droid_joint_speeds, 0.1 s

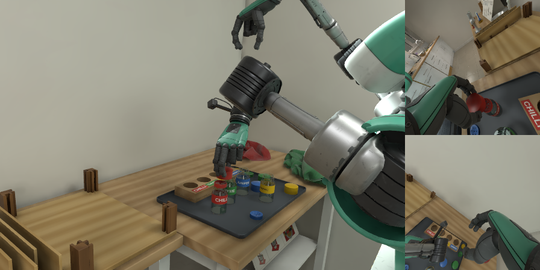R joints 138 26 -76 69 -94 106 -138, 515 -120 488, -1 -1 -100, 100 0 -1, 45, tips 15 17 124, 24 77 126, 6 77 126, -10 40 66, -21 39 59. L joints 123 -2 -114 71 114 -113 166, 478 13 140, -1 0 -100, 23 -97 0, 38, tips 15 -20 124, 24 -72 125, 6 -73 125, -9 -40 59, -21 -40 53. Torso joints 227. Base. Camera 6 745 449, 59 -77 -24, -79 -62 5

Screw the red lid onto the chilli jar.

[0.00, 0.02, 0.01, 0.01, 0.00, 0.00, 0.00, 0.53, 0.000, 0.000, 0.000, 0.000, 0.000, 0.000, 0.000, 0.000, 0.000, 0.000, 0.000, 0.000, 0.000, 0.000, 0.000, -0.13, -0.11, -0.02, -0.27, 0.03, -0.02, 0.15, 0.76, 0.000, 0.000, 0.000, 0.000, 0.000, 0.000, 0.000, 0.000, 0.000, 0.000, 0.000, 0.000, 0.000, 0.000, 0.000, -0.002, 0.000, 0.000, 0.00]
